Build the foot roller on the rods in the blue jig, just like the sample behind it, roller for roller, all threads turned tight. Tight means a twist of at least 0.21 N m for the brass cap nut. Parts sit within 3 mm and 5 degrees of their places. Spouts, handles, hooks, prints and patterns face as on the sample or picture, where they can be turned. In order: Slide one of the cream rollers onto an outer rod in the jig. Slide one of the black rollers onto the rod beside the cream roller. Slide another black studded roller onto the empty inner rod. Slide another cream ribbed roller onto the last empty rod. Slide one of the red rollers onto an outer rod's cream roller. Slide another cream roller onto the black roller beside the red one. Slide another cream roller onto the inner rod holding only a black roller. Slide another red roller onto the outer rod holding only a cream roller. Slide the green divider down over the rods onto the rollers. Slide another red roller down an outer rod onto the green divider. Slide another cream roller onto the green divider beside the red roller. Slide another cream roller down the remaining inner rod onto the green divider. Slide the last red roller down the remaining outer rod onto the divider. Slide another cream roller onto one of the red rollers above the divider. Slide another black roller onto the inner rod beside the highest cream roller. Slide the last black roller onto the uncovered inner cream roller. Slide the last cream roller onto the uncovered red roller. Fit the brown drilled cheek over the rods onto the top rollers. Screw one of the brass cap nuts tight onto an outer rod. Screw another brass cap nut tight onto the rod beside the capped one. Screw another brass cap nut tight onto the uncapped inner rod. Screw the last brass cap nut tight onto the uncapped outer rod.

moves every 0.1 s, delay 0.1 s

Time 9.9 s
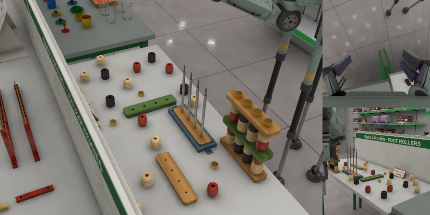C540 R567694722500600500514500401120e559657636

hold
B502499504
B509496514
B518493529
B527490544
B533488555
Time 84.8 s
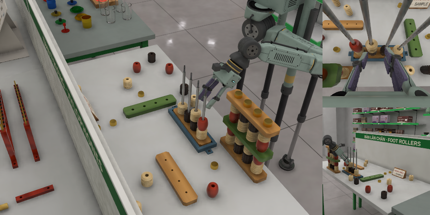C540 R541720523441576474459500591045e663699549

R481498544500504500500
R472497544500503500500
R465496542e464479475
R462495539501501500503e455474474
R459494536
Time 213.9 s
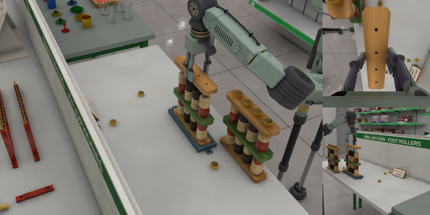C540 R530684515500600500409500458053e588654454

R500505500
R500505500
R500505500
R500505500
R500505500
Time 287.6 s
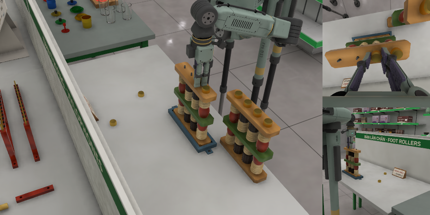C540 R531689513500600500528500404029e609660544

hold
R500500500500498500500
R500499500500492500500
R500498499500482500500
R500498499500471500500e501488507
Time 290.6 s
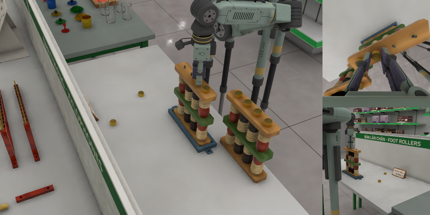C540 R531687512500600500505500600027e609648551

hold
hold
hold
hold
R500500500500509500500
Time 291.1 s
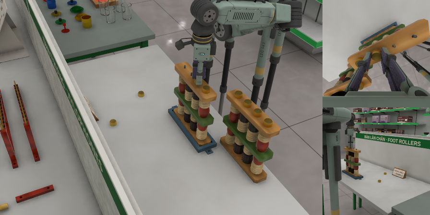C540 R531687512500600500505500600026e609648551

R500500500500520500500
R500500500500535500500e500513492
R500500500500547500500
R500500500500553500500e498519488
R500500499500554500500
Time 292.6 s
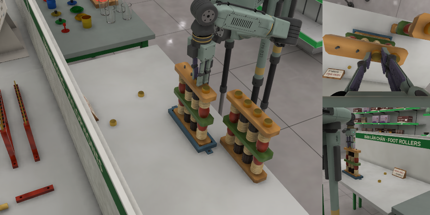C540 R531687512500600500541500409026e608660544

R500500499500554500500e500501500
R500500499500554500500e500498501
R500500499500554500500e500502499
R500500499500555500500e501501500
R500500499500554500500e499501499
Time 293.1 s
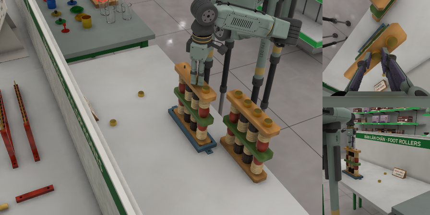C540 R531687512500600500454500411026e608660544

R500500499500553500500e500498501
R500500499500554500500e500500500
R500500499500554500500e500498501
R500500499500555500500e500500500
R500500500500555500500e500498501
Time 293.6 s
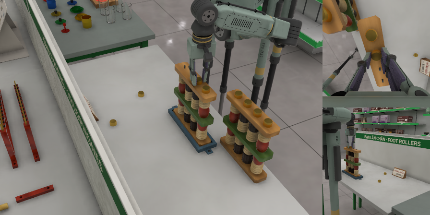C540 R531687512500600500401500490026e608660544

R500500500500554500500e500499500
R500500500500553500500e498506496
R500500499500548500500
R500500499500538500510e498506497
R500500500500514500506
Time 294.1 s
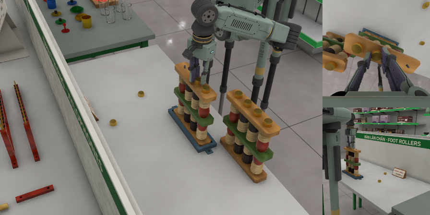C540 R531687512500600500436500577027e608663542

R500500500500488500500e502490505
R500500500500466500500
R500500500500451500500e503482510
R500500500500446500500e503480512
R500500500500445500500e503479513
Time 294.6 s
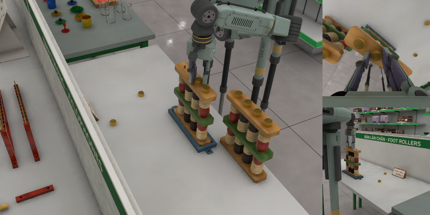C540 R531687512500600500404500526032e609656546

R500500500500444500500
R500500500500444500500e501493505
R500500500500443500500e501501500
R500500500500445500500
R500500500500444500500e501499501
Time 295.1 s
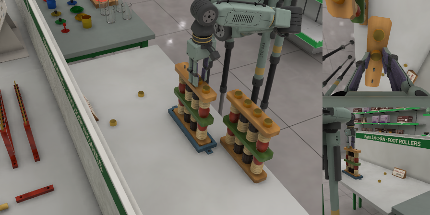C540 R531687512500600500427500431032e609651549

R500499500500444500500e500499501
R500500500500444500500e500503498
R500500500500445500500e500501499
R500500501500445500500e500501499
R500500500500443500500e500502499
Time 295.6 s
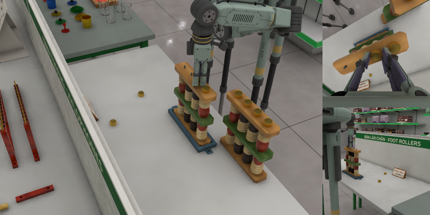C540 R531687512500600500511500401032e609651549

R500500500500444500500e500500500
R500500500500445500500e500502499
R500500500500444500500
R500500500500443500500e500499501
R500500500500445500500e500500500
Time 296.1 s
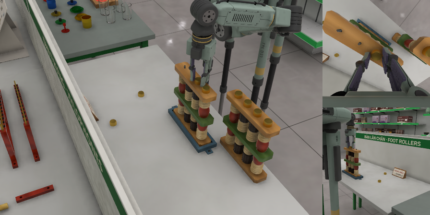C540 R531687512500600500591500459032e609651549

R500500500500445500500e500502499
R500500500500443500500e500502499
R500500500500445500500e501500500
R500500500500444500500e501502499
R500500500500444500500
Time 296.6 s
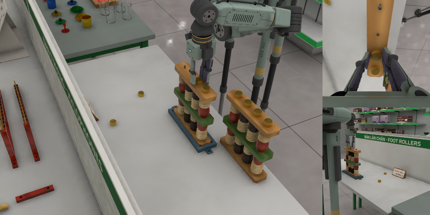C540 R531687512500600500583500556032e609651549

R500500500500444500500e500499501
R500500500500445500500
R500500500500451500500
R500500500500460500500
R500500500500477500500
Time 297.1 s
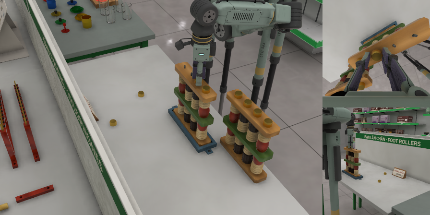C540 R531687512500600500501500600032e609649551

hold
hold
hold
R500500500500509500468
R500500500500520500500
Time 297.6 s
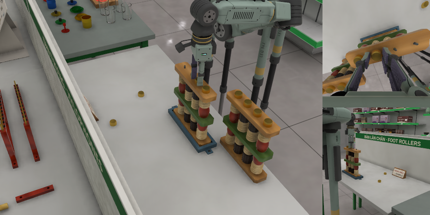C540 R531687512500600500489500599032e609647552

R500500500500536500500
R500500500500548500500e500518489
R500500500500555500500
R500500500500555500500e499519489
R500500500500556501500
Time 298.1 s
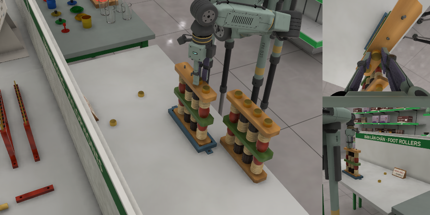C540 R531687512500600500562500579026e609655547

R500500500500555501500e499510494
R500500499500555500500e499503498
R500500499500555500500e500499501
R500500499500556500500e500501500
R500500499500556500500e501499501
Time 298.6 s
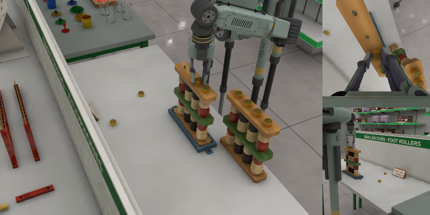C540 R531687512500600500599500489026e608660544

R500500499500556500500e500500500
R500500499500556500500e501499501
R500500499500556501500e501501500
R500500499500556501500e502500501
R500500499500556500500e499501499
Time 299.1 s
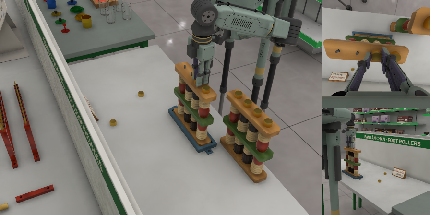C540 R531687512500600500541500409026e608660544

R500500499500555500500e500500500
R500500499500555500500e501501500
R500500499500556500500e501499501
R500500499500556500500e500500500
R500500499500555500500e500498501
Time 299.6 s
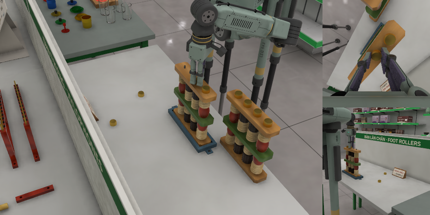C540 R531687512500600500444500417026e608660544

R500500499500557500500e500501500
R500500499500556500500e500500500
R500500499500556500500e500501499
R500500499500556500500e500499500
R500500499500556500500e500500500
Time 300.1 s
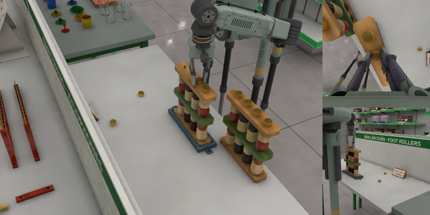C540 R531687512500600500400500505026e609660544

R500500499500555500500e498507496
R500500499500549500500e499502499
R500500499500539500510e500498501
R500500500500515500506
R500500500500490500500e501492504
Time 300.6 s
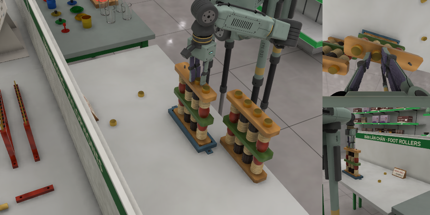C540 R531687512500600500437500578030e608661543

R500500500500466500500
R500499500500451500500e502482510
R500500500500445500500e502479512
R500500500500445500500e502479513
R500500500500445500500e501491506
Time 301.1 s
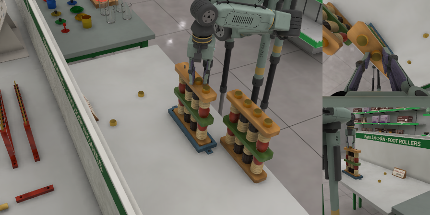C540 R531687512500600500401500515032e609654547

R500500500500443500500
R500500500500444501500e501501500
R500499500500445500500e501505498
R500500500500444500500e500502499
R500500500500444500500e500502498
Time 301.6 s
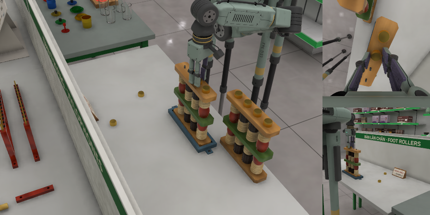C540 R531687512500600500436500423032e610652549

R500500501500444500500
R500500500500443500500e499499500
R500500500500443500500e500499501
R499500500500444500500e500502499
R500500500500444500500e500502499
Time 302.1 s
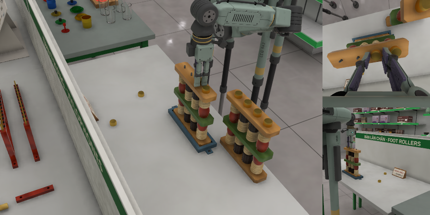C540 R531687512500600500543500409032e610651549

R500500500500444500500e500500500
R501500500500443500500e500502499
R500500500500443500500e500501500
R500500500500443500500e500501499
R500500500500445500500
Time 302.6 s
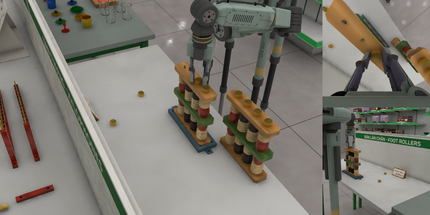C540 R531687512500600500598500480032e609652549

R500500500500444500500e500498501
R500500500500444500500e500503499
R499500500500444501500e500502499
R500500500500444500500e501502499
R501500500500444500500
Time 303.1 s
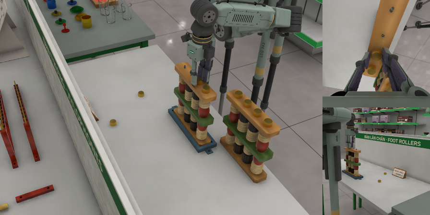C540 R531687512500600500560500580032e610651549

R500500500500445500500
R500500500500451500500e500494504
R500500500500460500500e500500500
R500500500500477500500
R500500500500492500500
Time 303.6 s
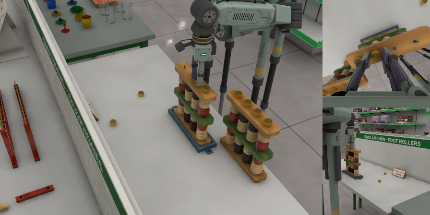C540 R531687512500600500489500599032e610649551

hold
R500500500500500500500
R500500500500501500468
R500500500500509500500
R500500500500520500500
R500500500500535500500
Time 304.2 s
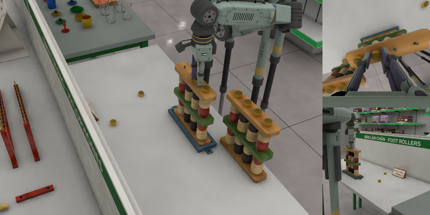C540 R531687512500600500494500600027e610650550

R500500500500549500500e499518489
R500500500500555500500
R500500500500556500500
R500500499500556500500e497515491
R500500499500556500500e499503498
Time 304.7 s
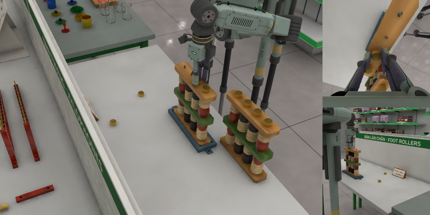C540 R531687512500600500569500573026e609659544

R500500499500555500500e500501500
R500500499500557500500e501499501
R500500499500556500500e501501500
R500500499500555500500e501499501
R500500499500556500500e501497502
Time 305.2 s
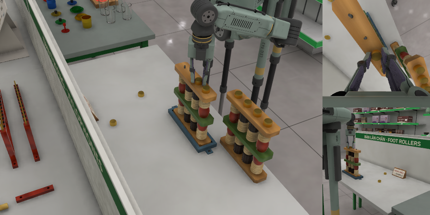C540 R531687512500600500598500479026e608660544

R500500499500556500500e501498501
R500500499500557500500e501498501
R500500499500556500500e500500500
R500500499500556500500e500499501
R500500499500556500500e500501500
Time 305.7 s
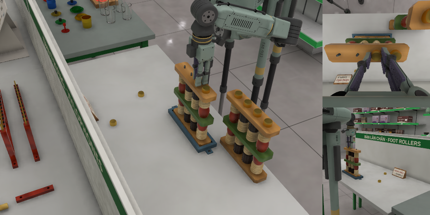C540 R531687512500600500531500405026e609660544

R500500499500557500500e500499501
R500500499500556500500e500500500
R500500499500556500500e501499501
R500500499500557500500e500501499
R500500499500557500500e500499500
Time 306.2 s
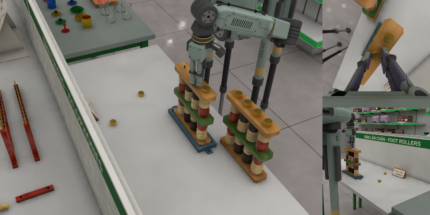C540 R531687512500600500436500423026e609660544

R500500499500557500500e500500500
R500500499500555500500e500499501
R500500499500555500500e500500500
R500500500500557500500e501499501
R500500500500556500500e500500500
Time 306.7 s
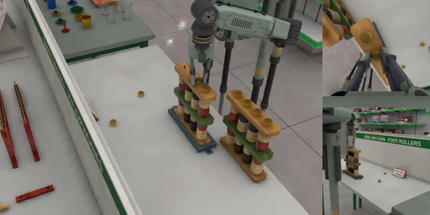C540 R531688512500600500401500516026e609660544

R500500500500549500500e498505497
R500500500500538500510
R500500500500516500506
R500500500500487500500e501495503
hold
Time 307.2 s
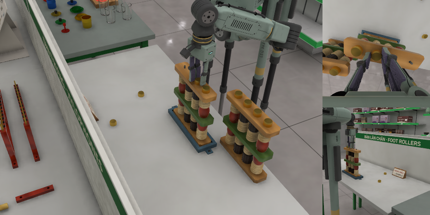C540 R531688512500600500437500578032e608663542

hold
hold
hold
hold
R500500500500499500500
R500499500500493500500
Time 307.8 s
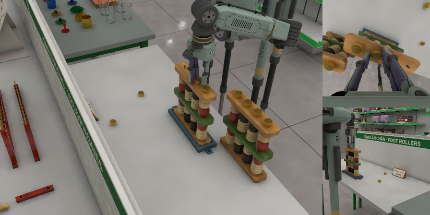C540 R531688512500600500427500568032e608661543

R500499500500485500500
R500500500500481500500
R500500500500481500500e502492504
R500500500500481500500
R500499500500481500500
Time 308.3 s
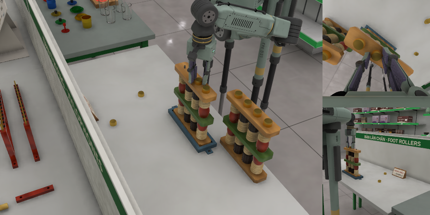C540 R531687512500600500409500541032e609658545

R500500500500482500500e501493505
R500500500500482500500
R500500500500482500500
R500500500500482500500e501493504
R500500500500488500500
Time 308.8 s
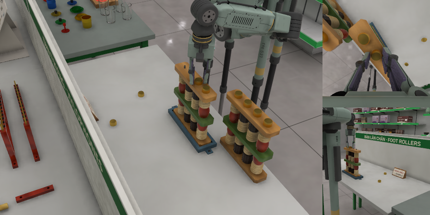C540 R531687512500600500401500512032e609656547

hold
hold
hold
R500500500500500500468
hold
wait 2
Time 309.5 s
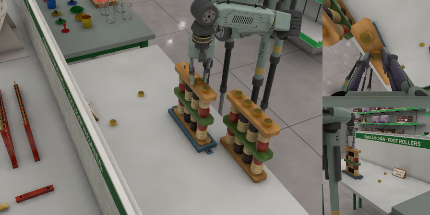C540 R531687512500600500400500505027e609654547

hold
hold
hold
hold
hold
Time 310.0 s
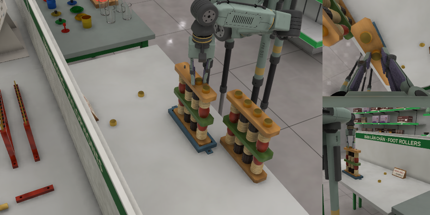C540 R531687512500600500400500505026e609654547

hold
R500500500500505500500
R500500500500509500500
R500500500500511500500
R500500500500510500500
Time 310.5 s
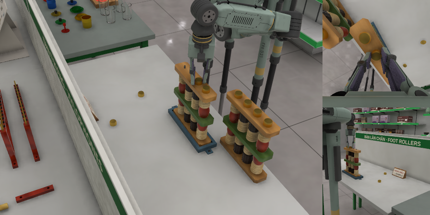C540 R531687512500600500401500512026e609655547

R500500500500509500500
R500500500500508500500e500500500
R500500500500507500500
R500500500500505500500
R500500500500504500500
